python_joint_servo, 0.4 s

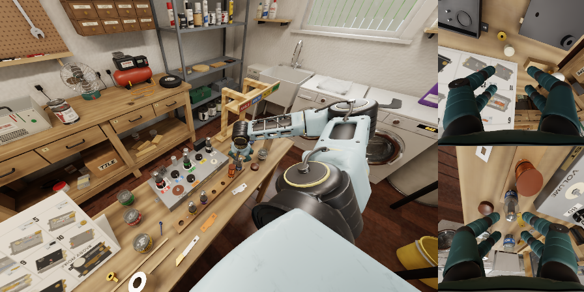R joints 51 95 -78 117 59 -68 11, 366 -492 126, 13 -31 -94, 93 38 0, 34, tips 18 -25 131, 19 25 131, -19 25 131, -19 -25 130. L joints 38 93 -62 112 64 -58 -43, 418 477 132, 27 18 -95, -31 94 9, 50, tips 19 33 131, 19 -33 131, -19 -33 131, -19 33 131. Torso joints 855. Base. Camera 108 -59 679, 49 -52 -70, -73 -69 0
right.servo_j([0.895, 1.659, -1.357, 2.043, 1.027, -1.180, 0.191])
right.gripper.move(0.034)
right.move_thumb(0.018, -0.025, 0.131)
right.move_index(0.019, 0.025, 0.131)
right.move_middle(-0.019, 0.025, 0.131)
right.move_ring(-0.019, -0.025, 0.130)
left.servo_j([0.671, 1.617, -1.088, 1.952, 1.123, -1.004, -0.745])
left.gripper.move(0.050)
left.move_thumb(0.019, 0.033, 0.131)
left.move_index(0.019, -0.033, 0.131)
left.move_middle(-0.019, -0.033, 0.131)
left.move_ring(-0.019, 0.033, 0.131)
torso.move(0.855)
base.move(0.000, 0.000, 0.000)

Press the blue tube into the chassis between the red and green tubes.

right.servo_j([0.831, 1.577, -1.407, 1.957, 0.953, -1.095, 0.240])
right.gripper.move(0.029)
right.move_thumb(0.018, -0.023, 0.132)
right.move_index(0.019, 0.024, 0.131)
right.move_middle(-0.019, 0.024, 0.131)
right.move_ring(-0.019, -0.023, 0.131)
left.servo_j([0.670, 1.618, -1.088, 1.952, 1.123, -1.003, -0.745])
left.move_thumb(0.019, 0.034, 0.131)
